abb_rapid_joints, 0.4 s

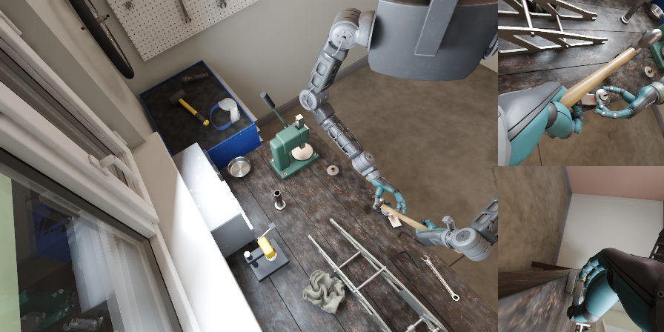R joints 4 24 -63 85 76 9 -125, 393 35 23, 86 16 -48, -13 99 9, 48, tips 16 16 124, 21 86 125, 5 72 125, -13 107 121. L joints 44 30 -62 64 87 -85 2, 441 155 116, -84 -9 -53, -48 57 67, 0, tips 9 -66 107, 15 -35 97, 6 -50 67, -10 -36 60. Torso joints 664. Base. Camera 968 -103 1243, -43 -35 -83, -36 91 -20
T_ROB_R: MoveAbsJ [4.2,24.3,-63.3,85.1,76.3,9.3,-124.6], vmax, fine, tool0;
T_ROB_R: g_MoveTo 48.1;
T_ROB_R: Set_thumb [16.2,15.6,124.5];
T_ROB_R: Set_index [20.6,85.8,125.2];
T_ROB_R: Set_middle [4.5,71.7,125.5];
T_ROB_R: Set_ring [-12.6,107.1,121.5];
T_ROB_L: MoveAbsJ [43.7,29.5,-61.8,63.8,86.9,-84.6,2.1], vmax, fine, tool0;
T_ROB_L: g_MoveTo 0.0;
T_ROB_L: Set_thumb [9.3,-66.1,107.1];
T_ROB_L: Set_index [15.4,-35.1,96.6];
T_ROB_L: Set_middle [5.6,-50.2,66.7];
T_ROB_L: Set_ring [-9.8,-36.1,59.7];
Set_torso [663.6];
Set_base [0.0,0.0,0.0];

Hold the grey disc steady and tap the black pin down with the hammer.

T_ROB_R: MoveAbsJ [3.0,22.9,-61.4,84.7,77.0,7.8,-127.1], vmax, fine, tool0;
T_ROB_R: g_MoveTo 51.4;
T_ROB_R: Set_thumb [15.8,16.0,124.8];
T_ROB_R: Set_index [20.5,86.1,125.2];
T_ROB_R: Set_middle [4.6,78.3,125.4];
T_ROB_L: MoveAbsJ [43.5,29.7,-61.3,63.8,87.6,-84.5,1.3], vmax, fine, tool0;
T_ROB_L: Set_thumb [16.4,-81.3,94.5];
T_ROB_L: Set_index [11.6,-31.5,88.7];
T_ROB_L: Set_middle [6.3,-48.8,61.0];
T_ROB_L: Set_ring [-10.2,-37.6,54.2];
Set_base [0.1,-0.1,0.0];
